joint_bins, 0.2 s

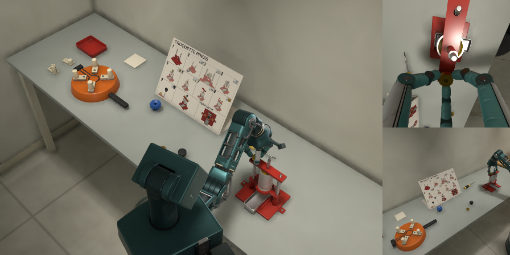R joints 59 55 71 -22 -91 -152, 349 -526 211, 0 0 -100, 7 100 0, 26, tips 0 -22 150, 18 11 150, -19 11 151. Torso joints 632. Base. Camera -475 205 1537, 60 -33 -73, -49 -87 -1

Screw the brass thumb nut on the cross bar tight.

133 124 137 157 133 89 41 128 128 128 127 127 127 131 125 127 128 128 128 128
